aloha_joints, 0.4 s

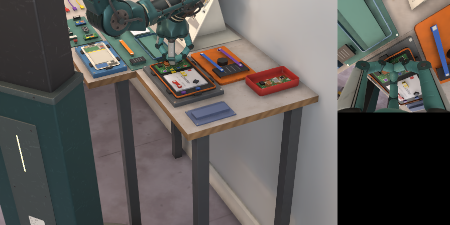R joints 26 11 82 39 -102 80, 417 -88 25, 0 0 -100, -18 -98 0, 0, tips 0 -8 136, 7 4 137, -8 4 137. Torso joints 770. Base. Camera -898 -745 836, 74 38 -56, 44 -90 -4
[0.452, 0.188, 1.440, 0.686, -1.788, 1.398, 0.00, 0.000, -0.008, 0.136, 0.007, 0.004, 0.137, -0.008, 0.004, 0.137, 0.770, 0.000, 0.000, 0.000]

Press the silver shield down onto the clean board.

[0.453, 0.193, 1.403, 0.680, -1.766, 1.380, 0.00, 0.000, 0.000, 0.131, -0.004, -0.002, 0.128, 0.003, -0.002, 0.128, 0.770, 0.000, 0.000, 0.000]
